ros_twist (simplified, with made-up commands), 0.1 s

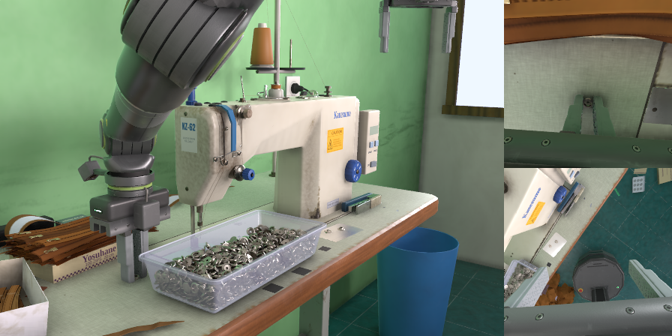R 597 54 353, 0 0 -100, 0 -100 0, 110. L 342 556 12, 0 0 -100, 76 -65 0, 13. Camera -370 419 313, 98 -5 -20, -5 -100 1

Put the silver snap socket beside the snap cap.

right_twist: {linear: {x: 0.000, y: 0.000, z: 0.000}, angular: {x: 0.00, y: 0.00, z: 0.00}}
right_gripper: {position: 0.110}
left_twist: {linear: {x: 0.005, y: -0.002, z: 0.024}, angular: {x: -0.01, y: -0.03, z: -0.05}}
left_gripper: {position: 0.008}
